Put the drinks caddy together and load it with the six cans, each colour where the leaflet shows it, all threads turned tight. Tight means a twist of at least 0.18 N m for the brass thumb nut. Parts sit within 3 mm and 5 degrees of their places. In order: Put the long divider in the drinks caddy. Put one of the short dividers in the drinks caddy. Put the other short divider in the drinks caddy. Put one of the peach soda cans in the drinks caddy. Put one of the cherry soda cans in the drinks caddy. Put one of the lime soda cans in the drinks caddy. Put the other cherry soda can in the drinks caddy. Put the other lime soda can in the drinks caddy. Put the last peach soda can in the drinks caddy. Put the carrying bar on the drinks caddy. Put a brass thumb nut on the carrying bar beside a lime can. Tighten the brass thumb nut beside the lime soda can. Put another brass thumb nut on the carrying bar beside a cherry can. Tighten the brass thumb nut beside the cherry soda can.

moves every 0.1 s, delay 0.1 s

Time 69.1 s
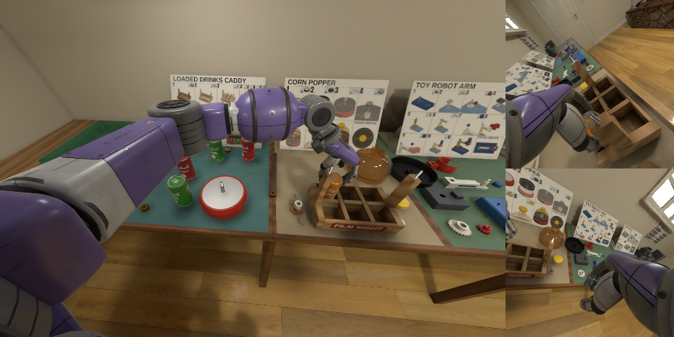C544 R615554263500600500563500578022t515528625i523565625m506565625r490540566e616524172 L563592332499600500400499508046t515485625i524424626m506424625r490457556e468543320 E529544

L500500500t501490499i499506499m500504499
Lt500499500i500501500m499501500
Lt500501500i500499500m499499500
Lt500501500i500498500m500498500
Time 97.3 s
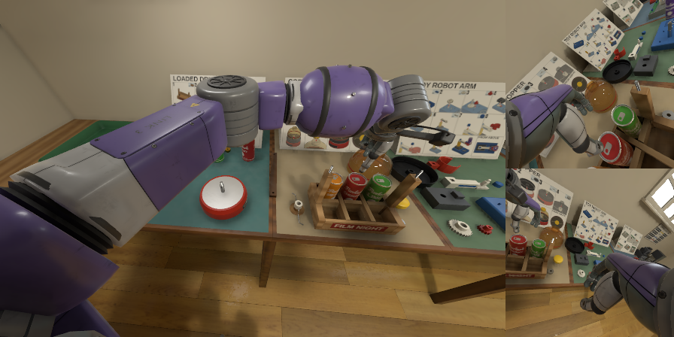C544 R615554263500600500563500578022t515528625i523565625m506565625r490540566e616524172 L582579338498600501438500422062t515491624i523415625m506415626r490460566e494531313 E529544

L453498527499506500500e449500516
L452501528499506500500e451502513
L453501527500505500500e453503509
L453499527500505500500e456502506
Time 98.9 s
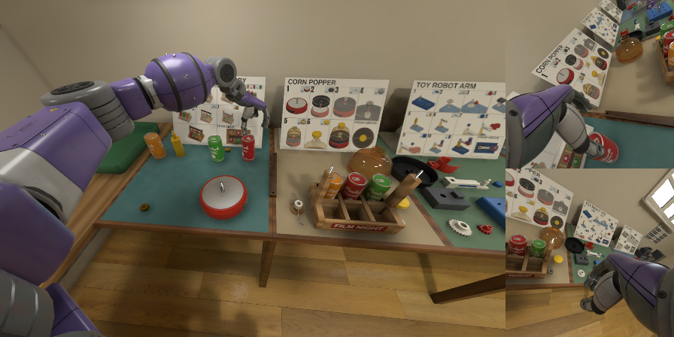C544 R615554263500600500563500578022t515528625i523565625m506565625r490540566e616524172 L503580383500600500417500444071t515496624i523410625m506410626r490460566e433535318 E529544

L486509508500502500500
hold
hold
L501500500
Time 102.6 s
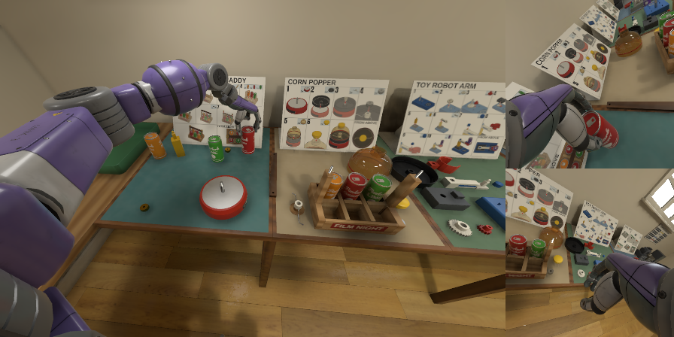C544 R615554263500600500563500578022t515528625i523565625m506565625r490540566e616524172 L499584386500600500416500446046t515484624i524424625m506424625r490459557e432537317 E529544

L505478496500502500500
L513467489500503500500
L522461481500504500500
L527460472500504500500
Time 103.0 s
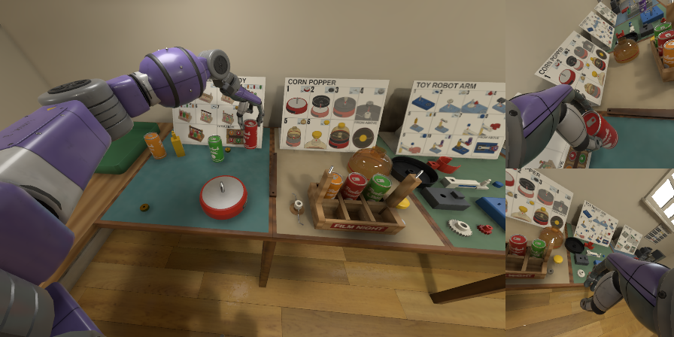C544 R615554263500600500563500578022t515528625i523565625m506565625r490540566e616524172 L502575383500600500414500449046t515485624i524424625m506424625r490458556e432534318 E529544

L526461467500504500500e500482500
L524465462500504500500
L524471457500503500500
L524482453500503500500
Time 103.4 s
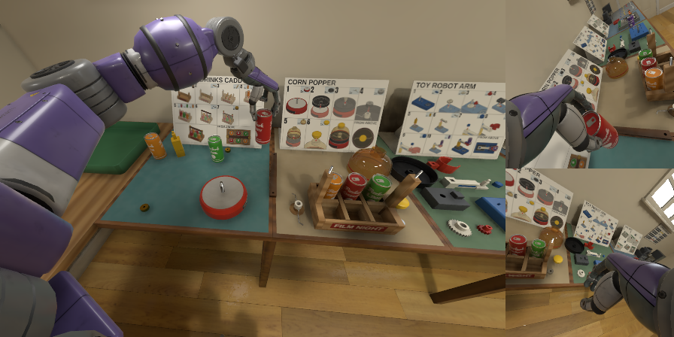C544 R615554263500600500563500578022t515528625i523565625m506565625r490540566e616524172 L513560369499600501411500454046t515485624i524424625m506424625r490458556e432527318 E529544

L525489450500504500500
L525496448499504500500e501494500
L525499448499504500500
L523501448499504500500
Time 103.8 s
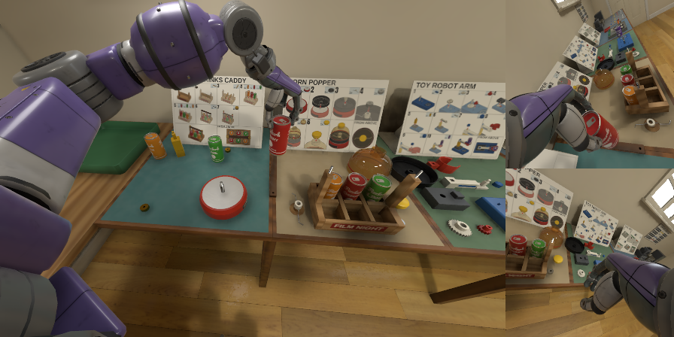C544 R615554263500600500563500578022t515528625i523565625m506565625r490540566e616524172 L524556348499600501409500458046t515485624i524424625m506424625r490458556e432525317 E529544

L523501447500504500500
L523501447500505499500
L523500448499505499500e518493505
Re500500500 L525500449499505500500
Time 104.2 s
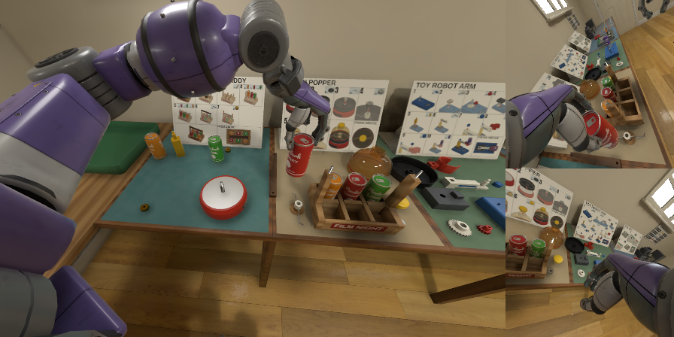C544 R615554263500600500563500578022t515528625i523565625m506565625r490540566e616524172 L533556325500600501407500464046t515485624i524424625m506424625r490458556e436524319 E529544

L527499449500505500500
L532501455500506500500
L538507460499507500500
L539514480500506500500
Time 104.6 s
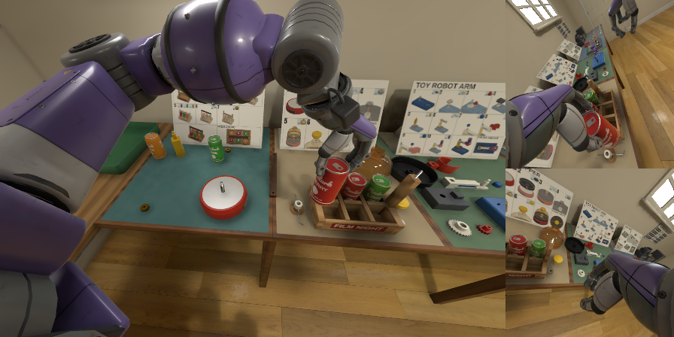C544 R615554263500600500563500578022t515528625i523565625m506565625r490540566e616524172 L546557305499600501404500472046t515485624i524424625m506424625r490458556e449520321 E529544

L534525505500505500500
L526533524500505500500
L518536534500504499500
L510533529500503499500
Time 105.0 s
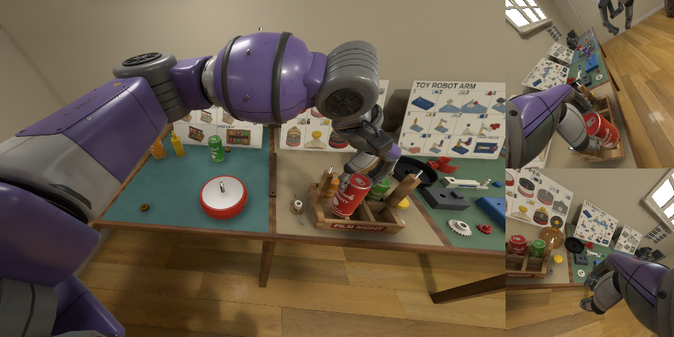C544 R615554263500600500563500578022t515528625i523565625m506565625r490540566e616524172 L559568308499600501402499479046t515485624i524424625m506424625r490458556e463525322 E529544

L504529517
L501519507501501499500
hold
L499501501
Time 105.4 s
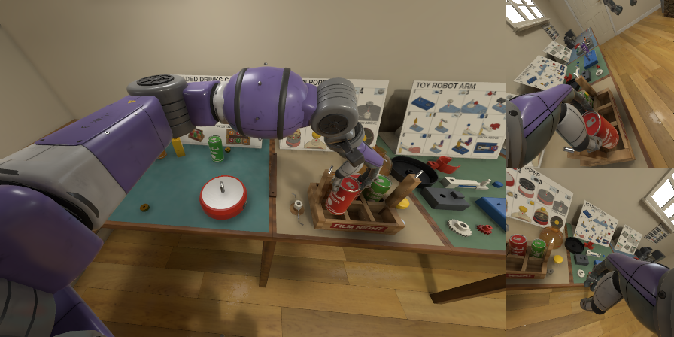C544 R615554263500600500563500578022t515528625i523565625m506565625r490540566e616524172 L561579314500600501402500482046t515485624i524424625m506424625r490458556e464533322 E529544

hold
L500500500
L500502500
L501505501499500501500
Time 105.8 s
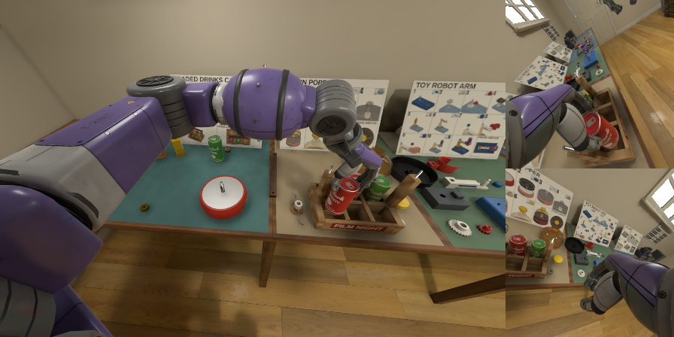C544 R615554263500600500563500578022t515528625i523565625m506565625r490540566e616524172 L561579314500600501402500482046t515485624i524424625m506424625r490458556e463533322 E529544

L501507502e502500500
L501508501e501500500
L500511500
L499515500
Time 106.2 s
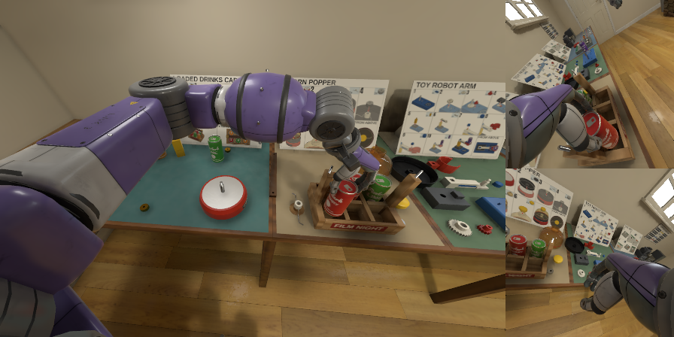C544 R615554263500600500563500578022t515528625i523565625m506565625r490540566e616524172 L562582314499600500402499482046t515485624i524424625m506424625r490458556e464534322 E529544

L499519500
L500519500
L500516500
L500511500
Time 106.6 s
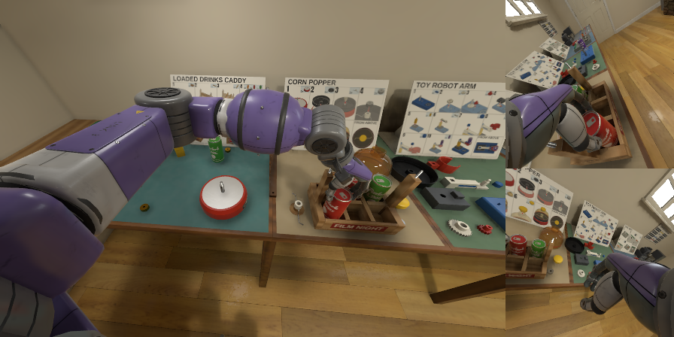C544 R615554263500600500563500578022t515528625i523565625m506565625r490540566e616524172 L562590314499600500402499482046t515485624i524424625m506424625r490458556e464538321 E529544

L500506500t502481497m500509498r499499500
hold
hold
Lt501482497i499509499
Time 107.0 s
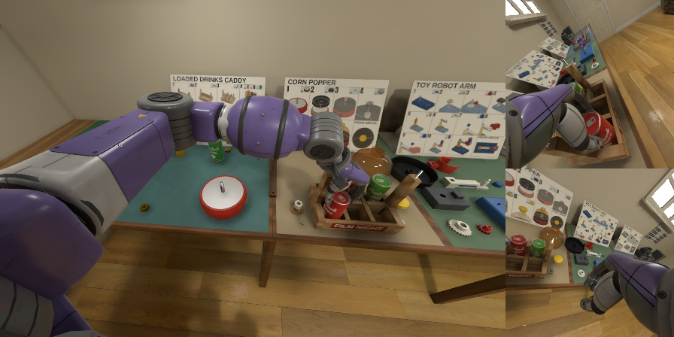C544 R615554263500600500563500578022t515528625i523565625m506565625r490540566e616524172 L562592314499600500402499482047t516485625i524423625m506423625r489457556e464540321 E529544

L500500500t500491499i499504499m500504499
Lt500501500i500499500m500499500
hold
Lt500502500i500499500m500499500
Lt500502500i500498500m500498500
Lt500503500i500497500m500497500
Lt500505500i500494500m500493500r501502504
Lt500504500r501503506
Lr501503507
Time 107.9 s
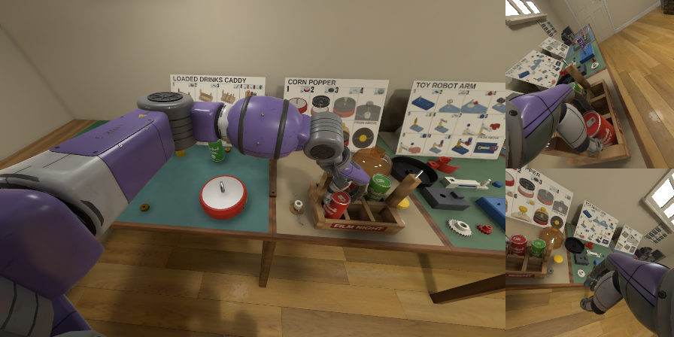C544 R615554263500600500563500578022t515528625i523565625m506565625r490540566e616524172 L562592314499600500402499482058t516490625i524417625m506417626r490458558e464540321 E529544

Lm500499500r500501506
L500492500
L500478500t499500500
L498463501500499500500r500500501e498478502
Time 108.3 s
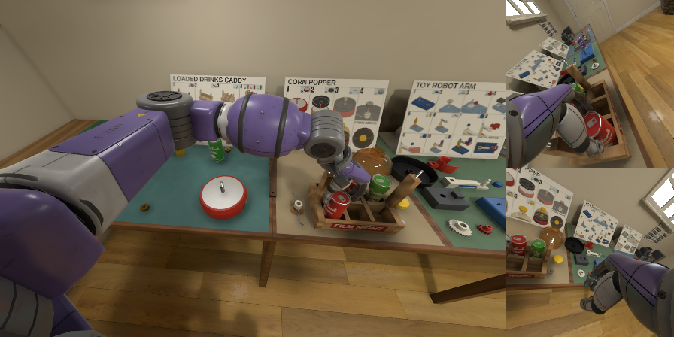C544 R615554263500600500563500578022t515528625i523565625m506565625r490540566e616524172 L562590314499600500402499482062t515492625i524416625m506415626r490460565e464539321 E529544

L495453504500497500500i500499500m500499500e495472502
L487451510500496500500t500504500i500495500m500495500
L479453516500496500500
L470462522499496500500
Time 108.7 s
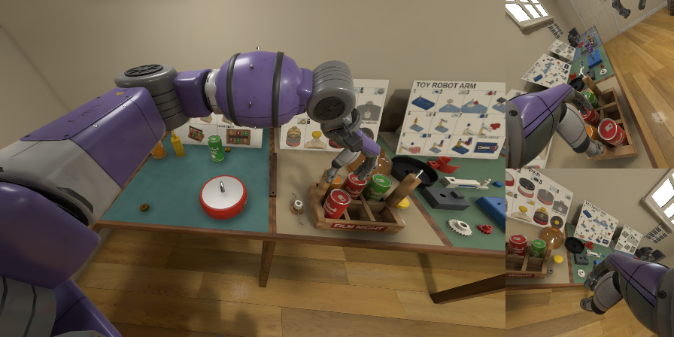C544 R615554263500600500563500578022t515528625i523565625m506565625r490540566e616524172 L558571317499600501403500477066t515494625i524413625m506412626r490460566e461529322 E529544

L463471527499496501500
L459480530500496501500e463492496
L457487532500496500500e461496494
L455493534500496500500e460500492
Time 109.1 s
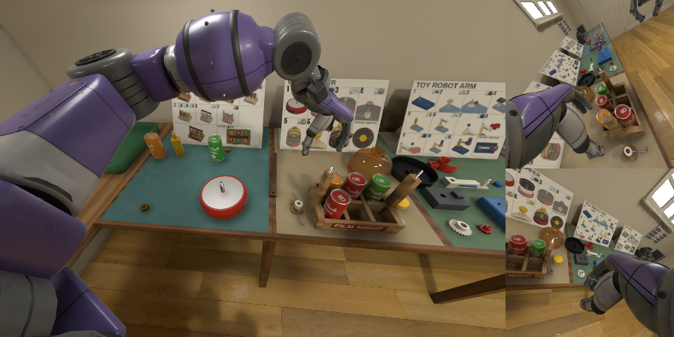C544 R615554263500600500563500578022t515528625i523565625m506565625r490540566e616524172 L542559329499600500404499472070t515496625i524411625m506410626r490460566e448524321 E529544

L454498534500496500500e464504491
L455500533500496500500e467504490
L455500533500495501500e469504489
L454499534500495501500e471502488
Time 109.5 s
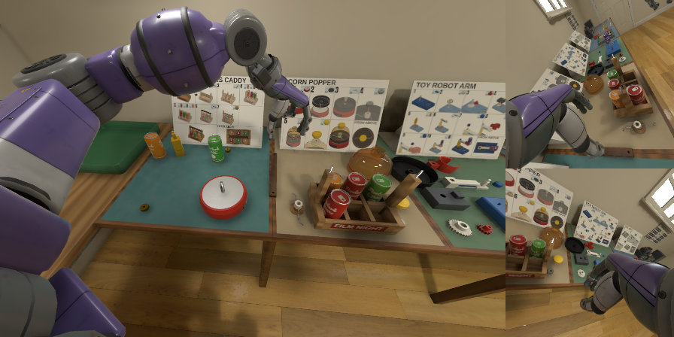C544 R615554263500600500563500578022t515528625i523565625m506565625r490540566e616524172 L523558343500600500406500466070t515496625i524411625m506410626r490460566e432525317 E529544

L456500533500496500500e476502489
L455500534500496500500e478502489
L455501533500496500500e480503489
L454500533500496500500
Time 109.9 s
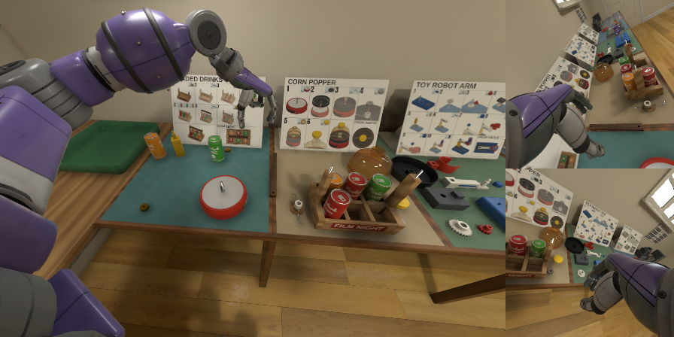C544 R615554263500600500563500578022t515528625i523565625m506565625r490540566e616524172 L503558357500600500408500460070t515496625i524411625m506410626r490460566e421526312 E529544

L455502533500496501500
L456505533500496501500
L455510533500495500500
L458517530500495500500
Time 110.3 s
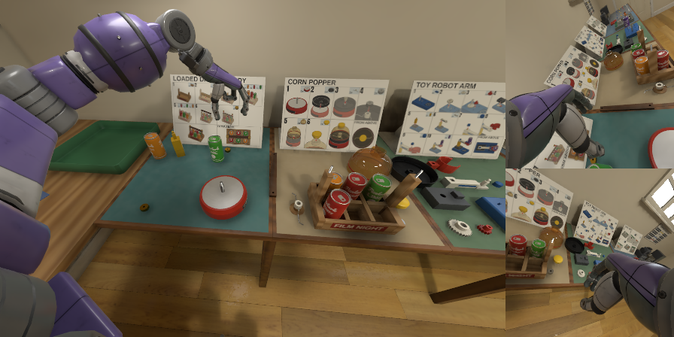C544 R615554263500600500563500578022t515528625i523565625m506565625r490540566e616524172 L484559371500600500411500455070t515496625i524411625m506410626r490460566e415528309 E529544

L460525529500496500500
L467534525501496501500e498506499
L476540518501496501500
L484539511501496500500
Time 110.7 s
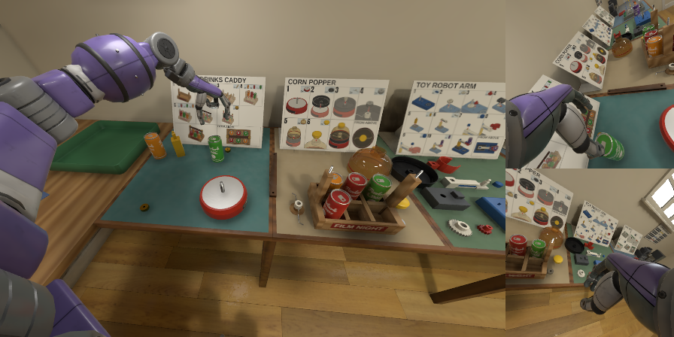C544 R615554263500600500563500578022t515528625i523565625m506565625r490540566e616524172 L469571382500600500414500449070t515496625i524411625m506410626r490460566e414531308 E529544

L492532505500497500500
L497520502
L500509500
hold
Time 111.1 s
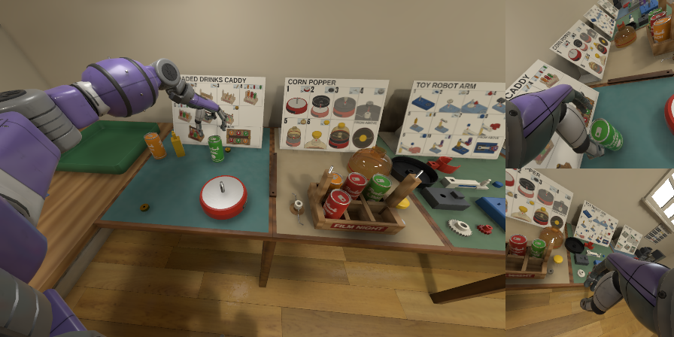C544 R615554263500600500563500578022t515528625i523565625m506565625r490540566e616524172 L466583385500600499416499446070t515496625i524411625m506410626r490460566e413535308 E529544

hold
L500501500
L500509501
L501518501
L501521501
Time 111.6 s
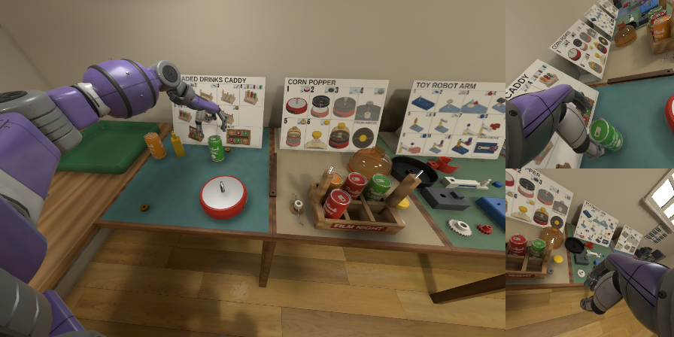C544 R615554263500600500563500578022t515528625i523565625m506565625r490540566e616524172 L466585385500600500416500446070t515496625i524411625m506410626r490460566e413535308 E529544

L501519500
L500516500501500499500
L500512500
hold
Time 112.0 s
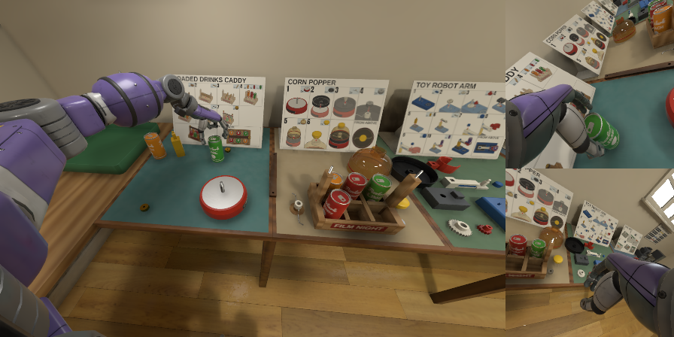C544 R615554263500600500563500578022t515528625i523565625m506565625r490540566e616524172 L466593385500600500416500447070t515496625i524411625m506410626r490460566e414538308 E529544

L500502500
L500500500
Lt500496500i500505500m500505500
hold
Lt500496500i500505500m500505500
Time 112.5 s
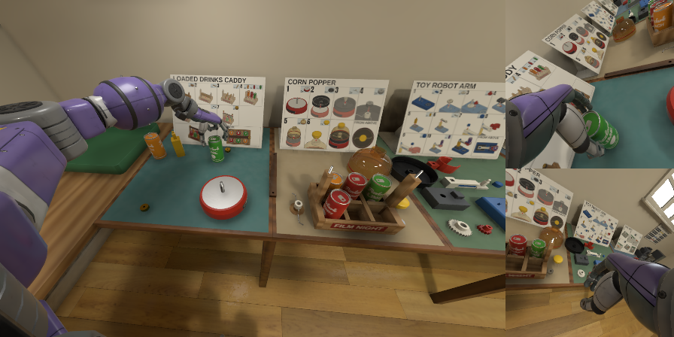C544 R615554263500600500563500578022t515528625i523565625m506565625r490540566e616524172 L466594385500600500416501446069t515495625i524412625m506411626r490460566e414539308 E529544

Lt500496500i500505500m500505500
Li500505500m500505500
Lt500497500i500505500m500505500
Lt500496500i500505500m500505500
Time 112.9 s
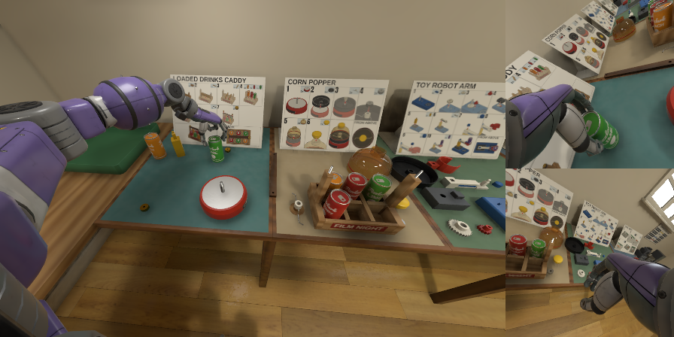C544 R615554263500600500563500578022t515528625i523565625m506565625r490540566e616524172 L466594385500600500416501446057t515490625i524419625m506418626r490460566e414539308 E529544

Lt500496500i500505500m500505500
Lt500496500i500505500m500505500
Lt500500499i500501500m500501500
Lt500493499i499502500m500503499r500500499
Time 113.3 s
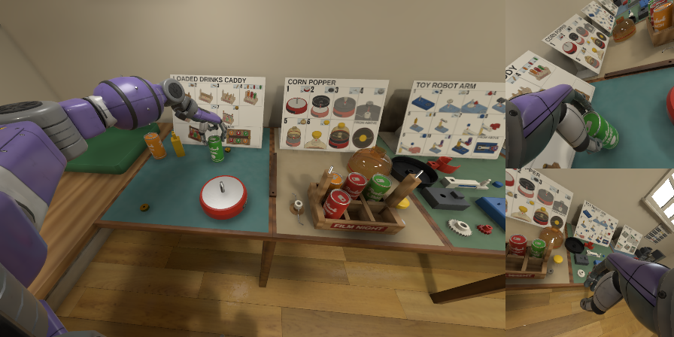C544 R615554263500600500563500578022t515528625i523565625m506565625r490540566e616524172 L466594385500600500416501446049t515487625i524423625m506423626r490460566e414539308 E529544

Lt501486498i499505499m500505498r500500497
Lt501482498i499508499m500508498
Li499509499m500508498r500500497
L500494500t501482498i499511499m500510498r500500497
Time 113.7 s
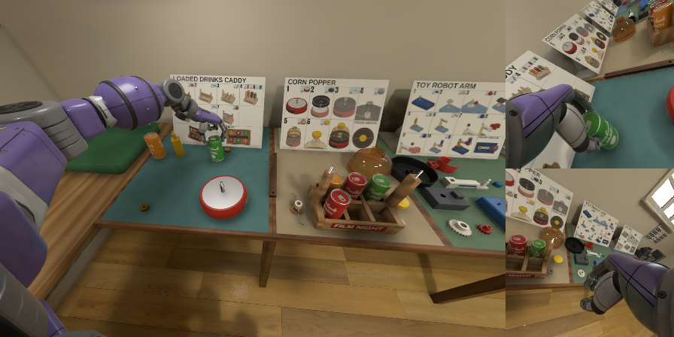C544 R615554263500600500563500578022t515528625i523565625m506565625r490540566e616524172 L466594385500600500416501446047t515485624i524424625m506424625r490460563e414539308 E529544

L500483500i499511498
L500476500r500500497
L501475500r500499497
L500481500e499491500
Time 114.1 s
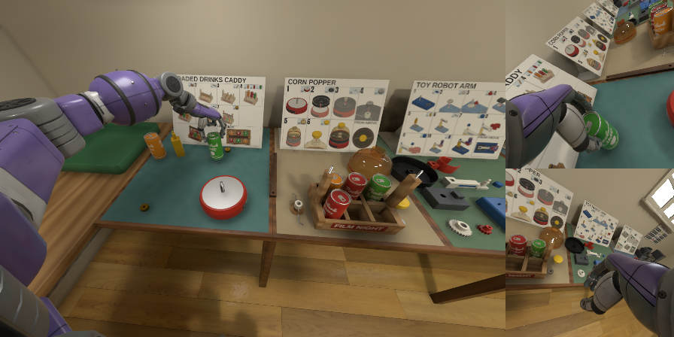C544 R615554263500600500563500578022t515528625i523565625m506565625r490540566e616524172 L466589385500600500416501446046t515486625i524425625m506425625r490460560e413537307 E529544

hold
Lt501481497i499509499r500499498
L500500500
hold
